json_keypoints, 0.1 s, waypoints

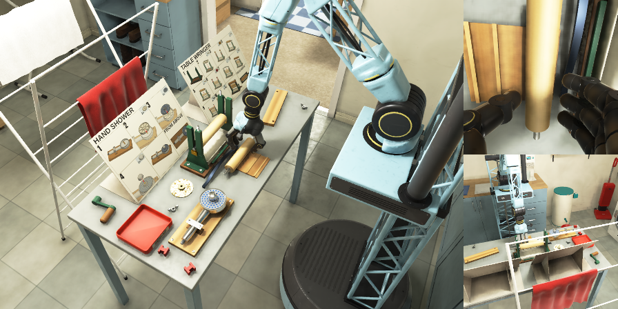R 563 20 53, 13 0 -99, 99 -1 13, 54, tips 0 -39 176, 30 38 178, 0 38 178, -30 37 178. Camera 64 1009 1160, 34 -60 -73, -87 -49 0
{"arm": {"points": [547.6, 20.6, 171.6, 526.8, 20.6, 47.8, 599.9, 19.9, 57.5], "thumb": [0.0, -39.2, 175.5], "index": [30.3, 37.6, 178.3], "middle": [0.0, 37.8, 178.0], "ring": [-30.3, 37.3, 178.3]}}

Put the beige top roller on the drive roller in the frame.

{"arm": {"points": [548.6, 16.5, 165.4, 526.5, 17.0, 41.9, 599.6, 16.2, 50.8], "thumb": [0.0, -40.0, 175.5], "index": [30.3, 36.9, 178.2], "middle": [0.0, 37.3, 177.9], "ring": [-30.3, 38.2, 178.2]}}
